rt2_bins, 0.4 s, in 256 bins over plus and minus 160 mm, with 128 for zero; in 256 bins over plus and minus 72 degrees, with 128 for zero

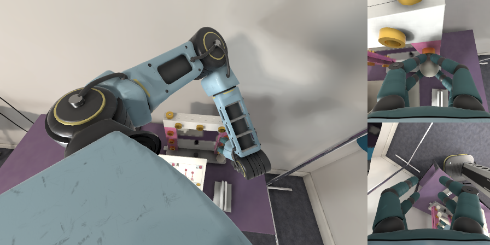R 462 -263 1120, 0 0 -100, -100 9 0, 39, tips 18 -27 131, 19 28 131, -19 27 131, -19 -27 131. L 410 167 963, 37 51 -77, 68 -72 -15, 5, tips 20 10 128, 19 -11 130, -19 -16 130, -19 19 131. Base. Head 52 56. Camera 96 53 1541, 34 44 -83, 79 -61 0

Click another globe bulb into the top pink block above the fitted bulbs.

0 128 128 128 128 128 128 167 128 128 128 128 128 128 128 128 128 128 128 128 132 133 126 128 128 129 255 128 127 128 128 129 127 128 129 127 128 127 127 128 128 128 128 128
